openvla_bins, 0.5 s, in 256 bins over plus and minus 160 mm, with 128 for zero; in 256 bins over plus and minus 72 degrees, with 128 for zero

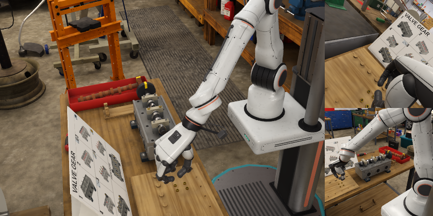R 45 240 1246, 5 81 58, -87 33 -38, 2, tips 24 49 155, 26 84 157, 9 61 105, -14 58 94, -30 55 85. Base. Camera 958, -5 -83 -56

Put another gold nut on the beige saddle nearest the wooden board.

129 134 130 128 125 126 4 128 128 128 128 128 128 128 128 128 128 128 128 128 128 128 128 128 128
